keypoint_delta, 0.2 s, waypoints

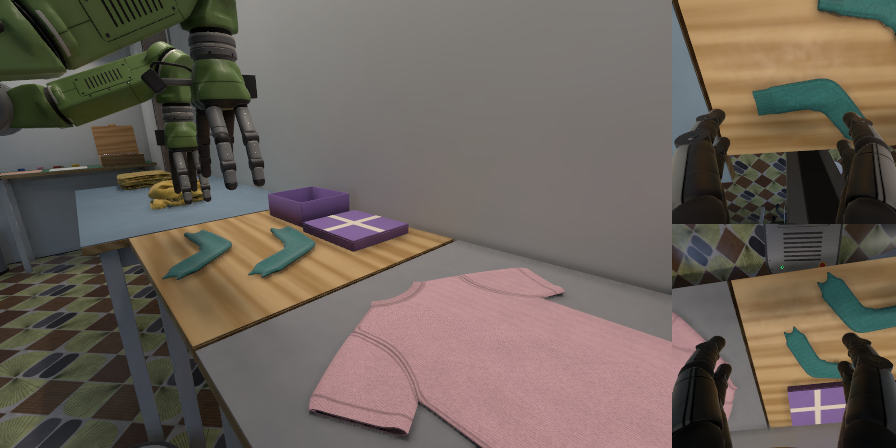R -160 57 481, 0 100 0, -54 0 84, 126, tips 18 -74 147, 18 74 147, -18 74 147, -18 -74 147. L -328 123 712, 0 100 0, 54 0 -84, 126, tips 18 74 147, 18 -74 147, -18 -74 147, -18 74 147. Base. Camera 241, -1 28 96, 100 4 0

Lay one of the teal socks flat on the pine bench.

R499500504501499499501500499 L499501503501500500500501500
